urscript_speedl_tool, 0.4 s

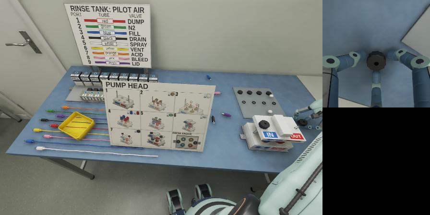R 716 587 352, 0 100 0, 3 0 100, 43, tips 0 -29 146, 26 15 146, -25 15 146. Base. Head -10 53. Camera 610, 0 80 60, 100 0 0

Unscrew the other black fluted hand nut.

speedl(in_tool([0.012, -0.004, -0.062, 0.00, 0.00, 0.08]), a=5)
rq_move(176)
set_thumb([0.000, 0.000, 0.000])
set_index([0.000, 0.000, 0.000])
set_middle([0.000, 0.000, 0.000])
set_base([0.000, 0.000, 0.000])
set_head([0.00, 0.00])
